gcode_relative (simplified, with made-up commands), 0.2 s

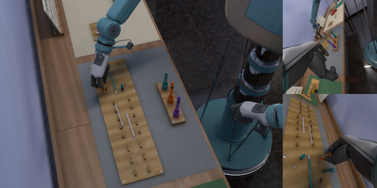R 500 -437 58, 0 1 -100, 98 20 0, 5, tips 16 37 124, 21 59 125, 3 56 125. L 421 99 206, 0 0 -100, 0 100 0, 29, tips 16 -17 107, 16 -77 108, 6 -44 75. Base. Camera 1018 160 1097, -45 -35 -82, -62 79 0

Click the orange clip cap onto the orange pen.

T1 G91 G1 X-11.9 Y24.3 Z21.1 A-0.1 B0.0 C9.2 S0.0
T2 G91 G1 X0.0 Y0.0 Z0.0 A0.0 B0.0 C0.0 S29.1
